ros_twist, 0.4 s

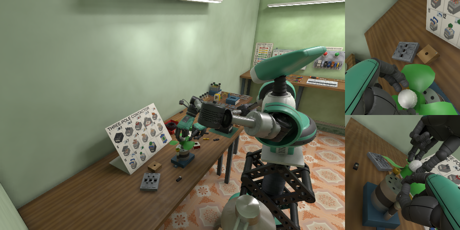R 447 98 907, 24 34 -91, 51 75 42, 0, tips 33 78 94, 29 110 121, 5 40 64, -10 37 59, -22 37 54. L 497 184 972, 1 -1 -100, -31 -95 1, 36, tips 15 -21 125, 24 -72 126, 6 -72 126, -10 -40 66, -21 -39 60. Base. Camera 112 1028 1578, 42 -79 -44, -89 -45 -4

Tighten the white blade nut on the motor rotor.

right_twist: {linear: {x: 0.000, y: 0.000, z: 0.000}, angular: {x: 0.00, y: 0.00, z: 0.00}}
right_gripper: {position: 0.000}
right_thumb: {thumb_x: 0.000, thumb_y: 0.000, thumb_z: 0.000}
right_index: {index_x: 0.000, index_y: 0.000, index_z: 0.000}
right_middle: {middle_x: 0.000, middle_y: 0.000, middle_z: 0.000}
right_ring: {ring_x: 0.000, ring_y: 0.000, ring_z: 0.000}
right_little: {little_x: 0.000, little_y: 0.000, little_z: 0.000}
left_twist: {linear: {x: -0.001, y: -0.003, z: 0.001}, angular: {x: -0.01, y: 0.01, z: 1.61}}
left_gripper: {position: 0.036}
left_thumb: {thumb_x: 0.000, thumb_y: 0.000, thumb_z: 0.000}
left_index: {index_x: 0.000, index_y: 0.000, index_z: 0.000}
left_middle: {middle_x: 0.000, middle_y: 0.000, middle_z: 0.000}
left_ring: {ring_x: 0.000, ring_y: 0.000, ring_z: 0.000}
left_little: {little_x: 0.000, little_y: 0.000, little_z: 0.000}
cmd_vel: {linear: {x: 0.000, y: 0.000}, angular: {z: 0.000}}
